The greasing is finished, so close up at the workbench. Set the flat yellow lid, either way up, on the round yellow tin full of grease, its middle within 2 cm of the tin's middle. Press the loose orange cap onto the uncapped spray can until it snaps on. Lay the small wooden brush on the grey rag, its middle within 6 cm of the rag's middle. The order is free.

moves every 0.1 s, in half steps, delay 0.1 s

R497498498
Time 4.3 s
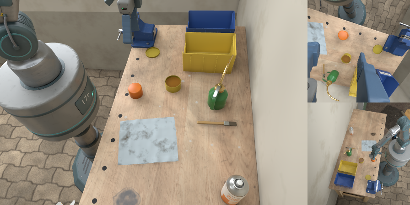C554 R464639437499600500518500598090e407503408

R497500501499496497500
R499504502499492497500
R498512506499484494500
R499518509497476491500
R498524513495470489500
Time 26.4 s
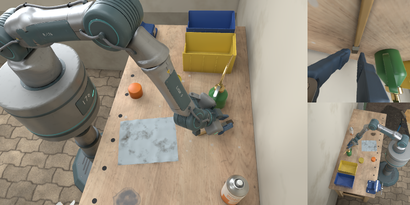C554 R550702365562570536469480593024e468572357

R499516502
R497508501
hold
R498504503
hold
R498504503502500501486
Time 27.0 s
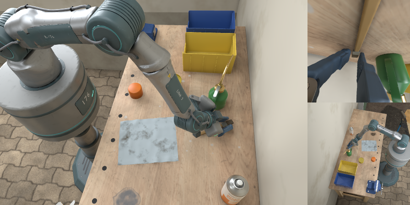C554 R550704364563570535469480593024e468574357

hold
hold
hold
hold
hold
R496484502500500500494
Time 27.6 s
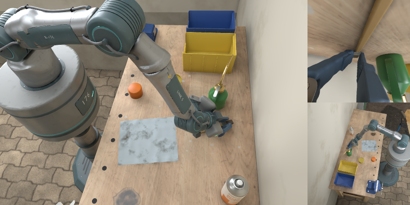C554 R550704364562569536469480593015e468574357

R492466502
R467454492498506499500
R434460484499514502500
R409474477499520502500
R396490476499524502500
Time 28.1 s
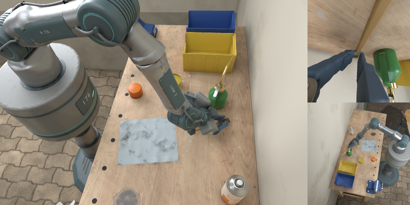C554 R544697363564570532474480595015e465565356

R391500472502526501500
R391500472502526501500
R389500471500526500500
R388500473500528500500
R391498472500530500500
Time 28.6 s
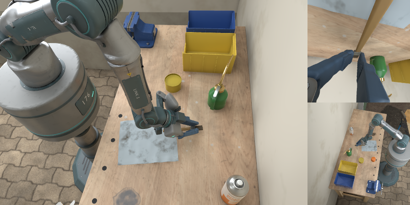C554 R512696355570570515499480598015e457555349

R392498471500532500500
R394500472500532500500
R399506475501530498500
R427522483501522498500
R459538489500512500500
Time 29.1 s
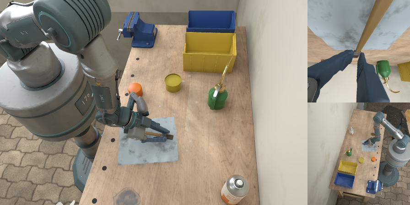C554 R487696348572570497524480595015e454557341

R485536497
R496526502
R498512503
hold
R499500502500500500500
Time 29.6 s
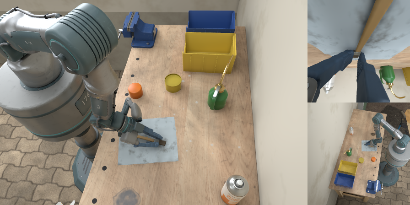C554 R482703346571570493529480594015e455566337

hold
R499498502
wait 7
R499498502500500500510
R499498502500500500507
hold
hold
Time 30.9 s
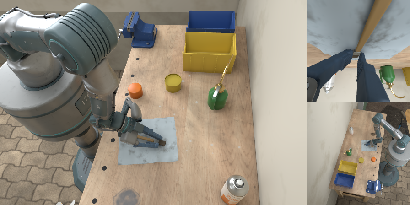C554 R482703346571570493529480594021e455566337

hold
hold
R500484507
R500468517500500500540
R503458543501504506540
R502460572505506511540
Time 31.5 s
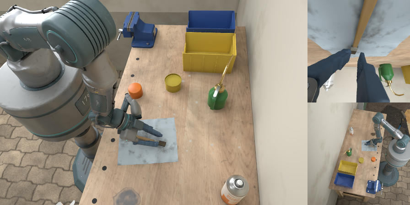C554 R482698350570571493530480593034e456560343

R505466597506508516540
R504472609505508518530
R502476615502506518500
R501478614502506518500
R492478613499508519500
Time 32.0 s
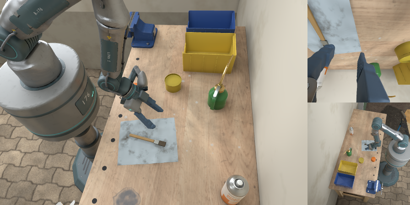C554 R483692375559580491539482590062e462548373

R484480610496510517500
R468486609493510514500
R455492602490510515500
R437496593489510512500
R425502582489510509500
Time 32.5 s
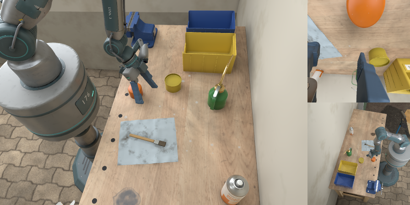C554 R475688405544587479550495587090e452537420

R416506564488508507500
R419508549489506505500
R436508531491504503500
R457506517493502503500
R478502507
